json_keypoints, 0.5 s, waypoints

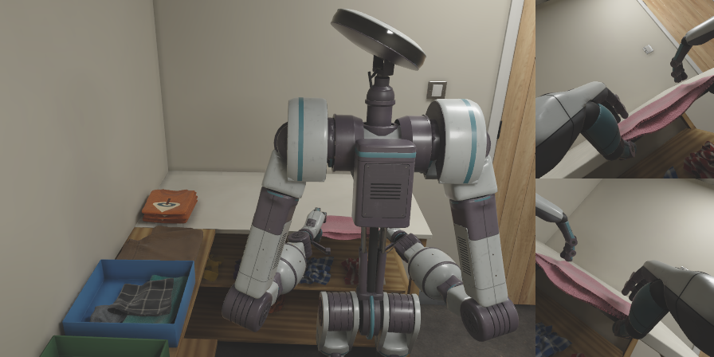R 543 -113 818, 74 21 -64, 62 18 77, 58, tips 21 17 153, 30 97 155, 6 93 154. L 540 104 817, 73 -21 -65, -62 17 -76, 54, tips 21 -17 153, 30 -92 155, 6 -92 155. Base. Camera -1224 227 1815, 91 5 -41, 5 -100 0
{"right": {"points": [454.7, -137.7, 894.6, 519.3, -119.5, 787.8, 567.3, -105.7, 847.7], "thumb": [21.4, 16.8, 153.5], "index": [29.8, 97.0, 155.0], "middle": [5.9, 93.5, 154.5]}, "left": {"points": [452.5, 128.6, 894.9, 517.3, 110.2, 788.9, 563.6, 97.4, 845.3], "thumb": [21.4, -17.4, 153.5], "index": [29.7, -91.7, 155.1], "middle": [5.6, -92.0, 154.8]}, "base": [0.0, 0.0, 0.000]}

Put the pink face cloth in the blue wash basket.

{"right": {"points": [451.2, -138.5, 901.0, 520.8, -118.4, 800.7, 557.8, -107.2, 846.7], "thumb": [21.5, 25.3, 153.5], "index": [29.8, 85.5, 155.0], "middle": [6.0, 83.7, 154.5]}, "left": {"points": [447.9, 128.3, 902.2, 519.9, 108.3, 804.6, 553.0, 98.9, 845.7], "thumb": [21.4, -26.6, 153.5], "index": [29.7, -78.2, 155.1], "middle": [5.6, -80.3, 154.9]}, "base": [0.1, 0.0, 0.000]}
